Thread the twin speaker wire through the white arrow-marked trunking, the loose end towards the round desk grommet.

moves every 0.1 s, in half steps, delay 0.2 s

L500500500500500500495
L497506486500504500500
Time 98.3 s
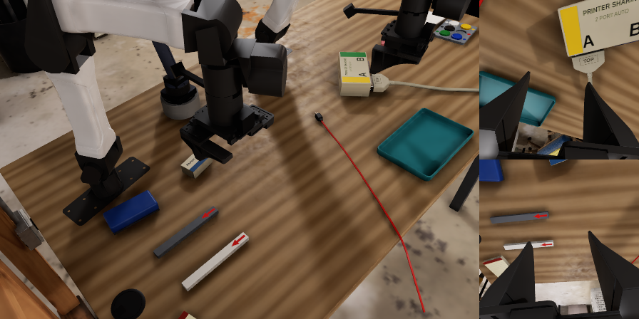C546 R481628379498600501561500579075 L576638454498600500562501578075

L495516463500512497493
L491522442500518497500
L484524429500522497495
L480522422500520500500
L477522416500520500496
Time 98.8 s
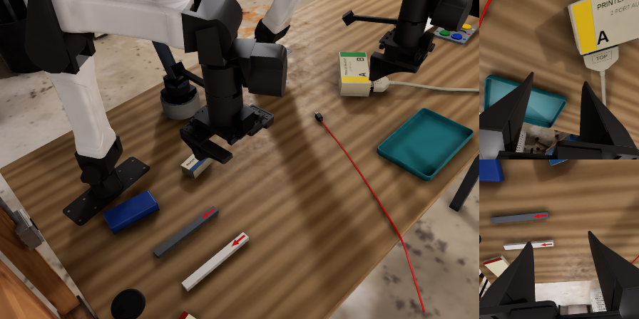C546 R481628379498600501561500579075 L574641446499600500568500573061

L477524408500520500500
L475526402503520500495
L475526399499520499500
L475526399492520494496
L475526399486520491500
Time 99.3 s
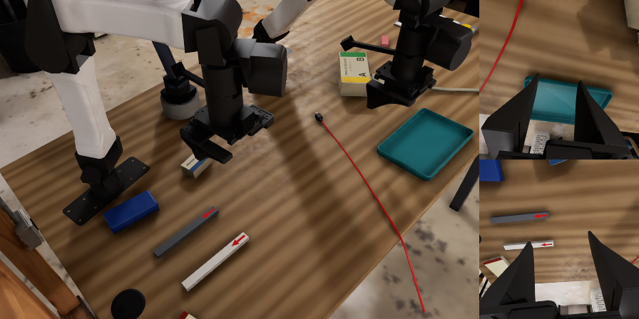C546 R481628379498600501561500579075 L569646424500600500580500560052

L472526399485520490495
L472532402482520490500
L473538406479520490495
L476540415479520490500
L479538418480522488496
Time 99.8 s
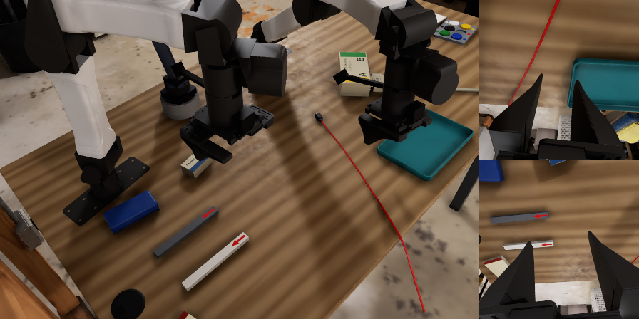C546 R481628379498600501561500579075 L563651400507599485589500546038

L480542430485522490500
L482546445489520491500
L486542463494516494500
hold
hold
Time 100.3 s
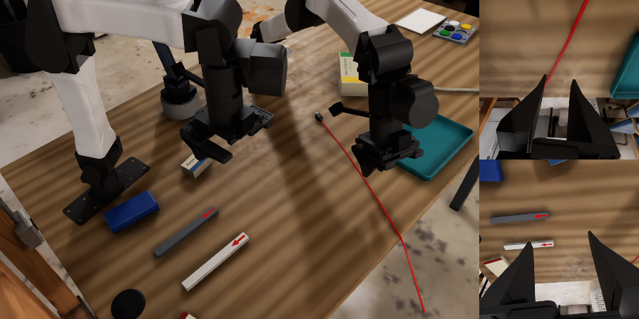C546 R481628379498600501561500579075 L559658383513594467595498531034

hold
L499526501504510499495
L500536503509516497490
L499542504510520496500
L499540501509520497496
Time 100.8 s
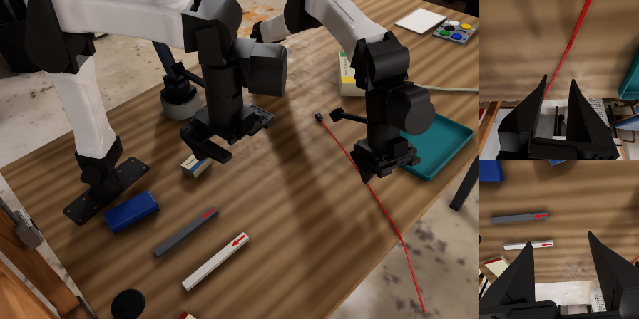C546 R481628379498600501561500579075 L559660382512594467597496526024

L499532501506514497500
L497528500
L497528500504502501500
L496530501
L496530501504502501480
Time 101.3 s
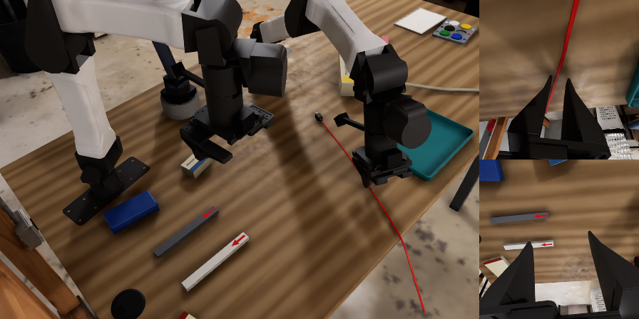C546 R481628379498600501561500579075 L560665382511595469598493516020

hold
hold
hold
hold
hold
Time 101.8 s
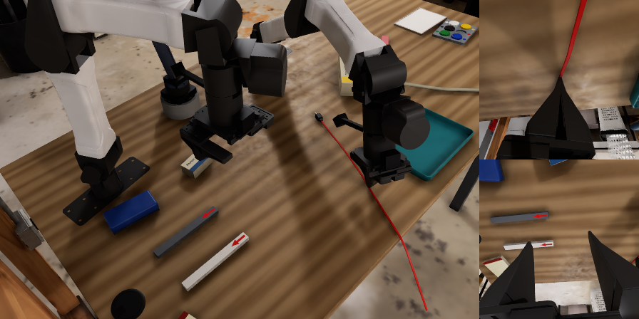C546 R481628379498600501561500579075 L559665382510595469599494516000

hold
hold
hold
hold
L494498520503516506500
L484472538498530510500
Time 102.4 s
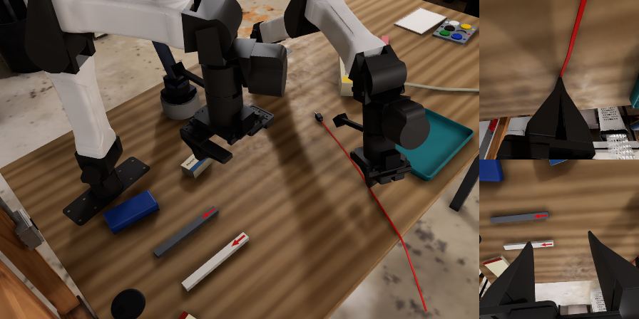C546 R481628379498600501561500579075 L559665382510595469599494516000

L468466559500538508500
L464464563497538503500
L464462569494538500500
L461466577493538498500
L456478584494536500500
